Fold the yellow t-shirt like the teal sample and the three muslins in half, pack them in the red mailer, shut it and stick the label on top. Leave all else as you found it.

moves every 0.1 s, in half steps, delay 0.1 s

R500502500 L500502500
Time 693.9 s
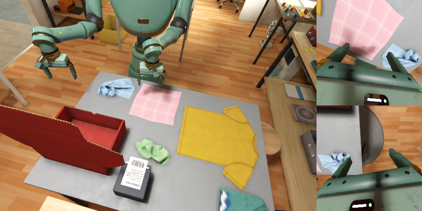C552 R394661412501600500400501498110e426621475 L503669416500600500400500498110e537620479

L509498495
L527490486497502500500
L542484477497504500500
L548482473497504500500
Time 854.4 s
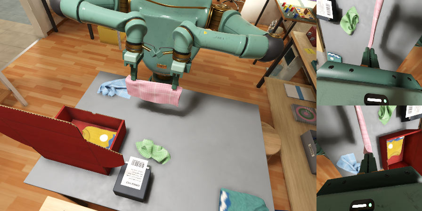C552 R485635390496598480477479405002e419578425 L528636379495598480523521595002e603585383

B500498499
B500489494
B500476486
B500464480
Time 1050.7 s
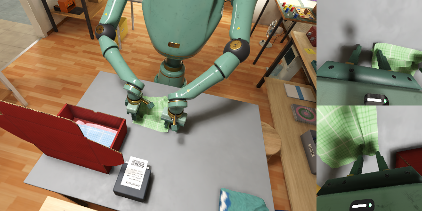C552 R485691381500600500477500403038e448612438 L532692364501600500407501536046e583595391

R499492514 L506494515500534500500
R499494514 L507492516500536500497
R499494514 L507492516500536500500
R500494516500498500497 L509494515500534500500
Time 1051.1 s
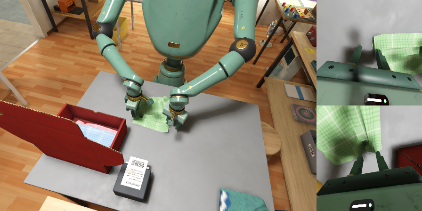C552 R485689384501600500477500403038e444612440 L534690368500600500420501560041e587594390

R497494516 L506494515500534500500
R499494514 L506492515500536500497
R499494514 L506492515500536500500
R499494514 L509494515501536498500
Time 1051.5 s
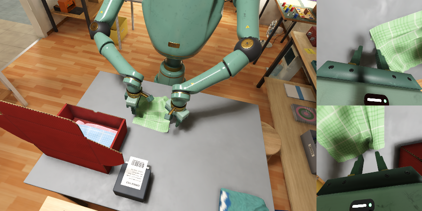C552 R485687387500600500477500403035e441612441 L535688371500600499438501579038e591592389

R499494514 L509494515501536498500
R499492514 L506494515500534500497e512482492
R497492516 L506492515500534500500
R499494514500500500497 L507492516500536500500
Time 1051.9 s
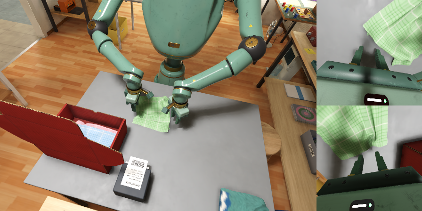C552 R484685390501600500478500403035e438611443 L537686374500600500461500592035e593590388

R499494514 L509494515500536500500
R499492514 L509494515500534500497
R500492516 L507492516500534500500
R499494514 L506492515500536500500
